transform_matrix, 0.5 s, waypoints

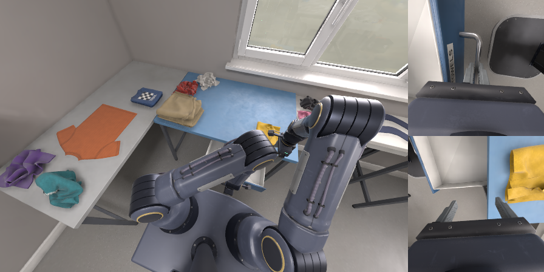R 495 -252 871, 0 1 -100, 100 0 0, 90. L 289 -53 688, 16 0 -99, -99 1 -16, 10. Base. Camera 40 21 1556, 53 18 -83, 32 -95 0
right matrix: 0.002 1.000 -0.002 0.495 1.000 -0.002 0.005 -0.252 0.005 -0.002 -1.000 0.871; gripper: 0.090
left matrix: -0.006 -0.987 0.158 0.289 -1.000 0.006 -0.003 -0.053 0.002 -0.158 -0.987 0.688; gripper: 0.010
base: 0.000 0.000 0.000

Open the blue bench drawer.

right matrix: 0.005 1.000 -0.008 0.495 1.000 -0.005 0.002 -0.252 0.002 -0.008 -1.000 0.871
left matrix: -0.006 -0.992 0.126 0.279 -1.000 0.005 -0.004 -0.054 0.003 -0.126 -0.992 0.688; gripper: 0.000
